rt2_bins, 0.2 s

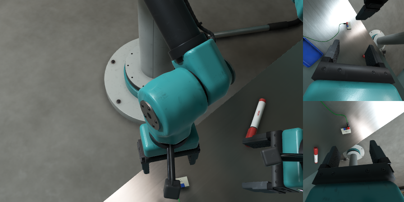R 777 -29 124, 8 2 -100, 17 -99 0, 80. L 811 124 162, -21 -65 -73, -98 14 15, 70. Camera 1032 -71 769, -51 2 -86, 4 100 0

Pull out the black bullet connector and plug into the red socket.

1 128 128 128 128 128 128 38 128 128 128 128 128 128 66
